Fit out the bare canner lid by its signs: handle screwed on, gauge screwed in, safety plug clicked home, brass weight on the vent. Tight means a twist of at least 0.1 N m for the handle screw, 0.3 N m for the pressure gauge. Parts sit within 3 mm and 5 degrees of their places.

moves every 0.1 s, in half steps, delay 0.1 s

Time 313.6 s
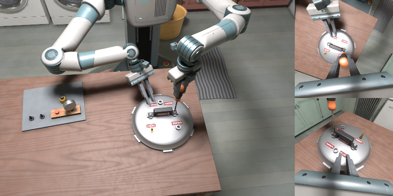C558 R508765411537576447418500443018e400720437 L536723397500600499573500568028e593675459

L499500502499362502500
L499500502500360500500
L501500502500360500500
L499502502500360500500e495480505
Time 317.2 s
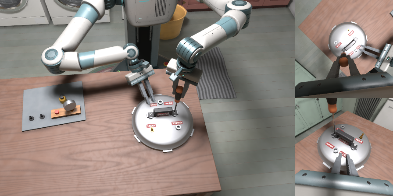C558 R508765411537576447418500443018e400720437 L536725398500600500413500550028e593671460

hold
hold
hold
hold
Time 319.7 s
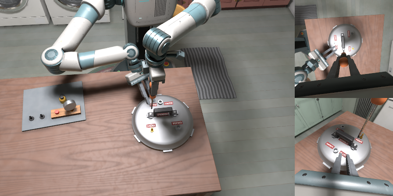C558 R508765411537576447418500443018e400720437 L508712393500600500522500402028e558658461

L501502502
hold
hold
L501516502
L501530502
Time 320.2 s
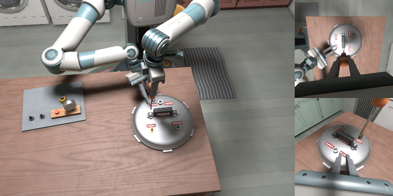C558 R508765411537576447418500443018e400720437 L507712393500600500525500403028e558658461

L501542502500498500500
L501546502
L501546502
L501542502
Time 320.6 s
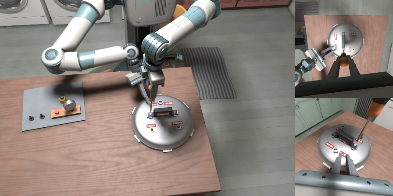C558 R508765411537576447418500443018e400720437 L507719393500600500526500403028e560661460

L501532502
L501524502
hold
L501510502
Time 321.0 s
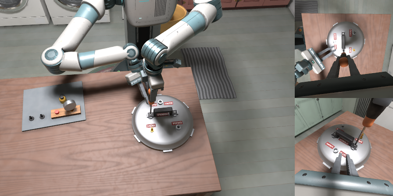C558 R508765411537576447418500443018e400720437 L507724393500600500526500403028e561663459

hold
hold
hold
L501508502500546500500
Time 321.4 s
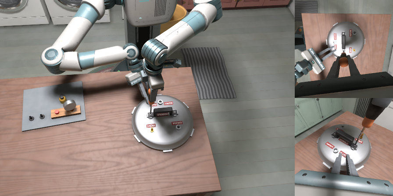C558 R508765411537576446418500443018e400720437 L507724393500600500526500403028e561663459

L499506502500590500500
L499506502500624500500
L499504502500634500500
L501504504499638502500
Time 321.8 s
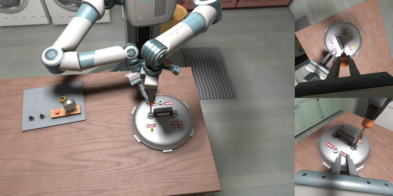C558 R508765411537576447418500443018e400720437 L507724393501600500468500405028e561665458

L501504504499640502500
L501504504499640502500
L501504504500640500500
L501504502500640500500
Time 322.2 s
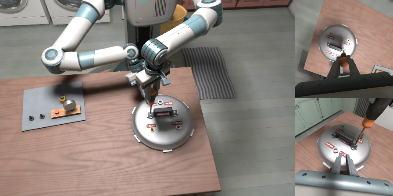C558 R508765411537576447418500443018e400720437 L507724394500600500410500457028e563667457

L501504502500640500500
L501504502500640500500
L503504503499642502500
L503504503499642502500
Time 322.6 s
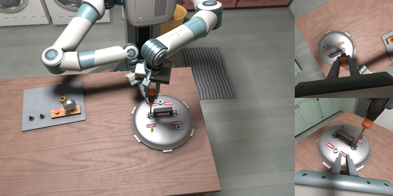C558 R508765411537576447418500443018e400720437 L507724394501600500403501525028e563669457

L503504503499640502500
L501504502500640500500
L501504502500640500500
L502504501500640500500
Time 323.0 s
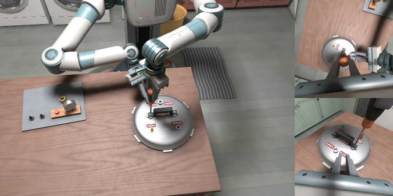C558 R508765411537576447418500443018e400720437 L507724394500600500460501592028e564672456

L502504501502640501500
L502504501502640501500
L502504501500640500500
L502504501499640502500
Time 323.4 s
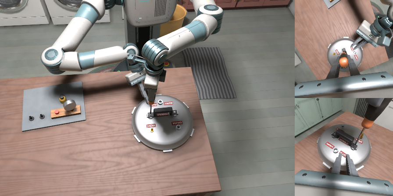C558 R508765411537576447418500443018e400720437 L508724394500600500529500596028e564673456

L502504501500640500500
L502504501500640500500
L500502500500634500500
L502496501500596500500
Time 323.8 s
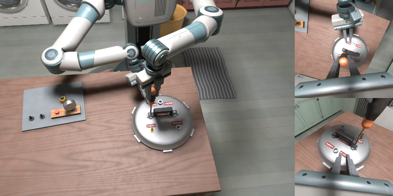C558 R508765411537576447418500443018e400720437 L508724393500600500593500538028e564675455

L501490502500546500500
L501488502500476500500
L501492504500418500500
L501496504500382500500
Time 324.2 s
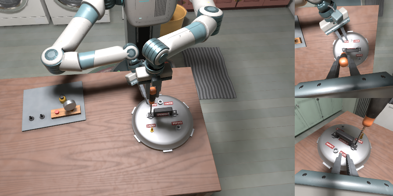C558 R508765411537576447418500443018e400720437 L508723393500600500594500535028e563674455

L501500504499368502500
L501500504499364502500e497486503
L501500504499362502500
L501500504500360500500
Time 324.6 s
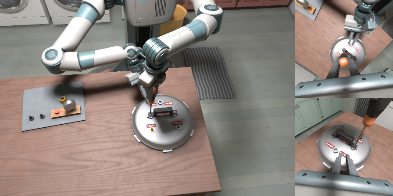C558 R508765411537576447418500443018e400720437 L508722394500600500542500591028e564672456

L501502504500360500500
L501502502500362500500
L499500502499362502500
L499500502499362502500
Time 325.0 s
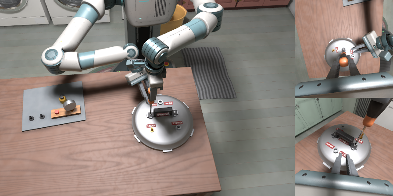C558 R508765411537576447418500443018e400720437 L507723394500600500474500596028e564671456

L499500502500360500500
L499502502500360500500
L499502502500360500500
L499502502500362500500
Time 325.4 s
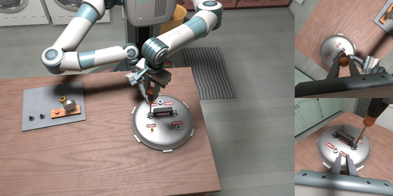C558 R508765411537576447418500443018e400720437 L507723394500600500408500539028e563669457

L501500502500362500500
L502500501500362500500
L502500501500360500500
L500500500500360500500e485482508
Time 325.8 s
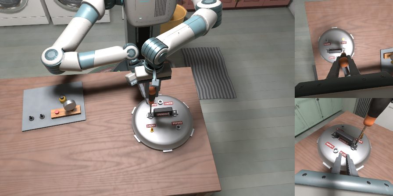C558 R508765411537576447418500443018e400720437 L507722394500600500408500461028e562667458

L502502501500360500500
L502500501500362500500
L504500499500362500500
L504500501500362500500
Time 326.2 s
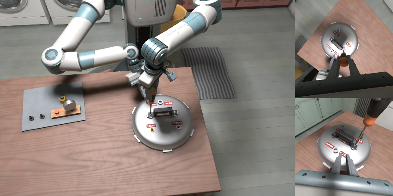C558 R508765411537576447418500443018e400720437 L507722393500600500464500407028e561664459

L504502501500368500500
L502508501500404500500
L501516502500454500500
L501514502500524500500
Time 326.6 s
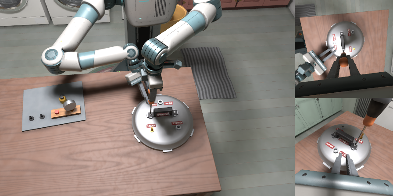C558 R508765411537576447418500443018e400720437 L507723393500600500522500403028e560663459

L501510502500582500500
L501504504499620502500
L501504504499634502500
L501504504499638502500
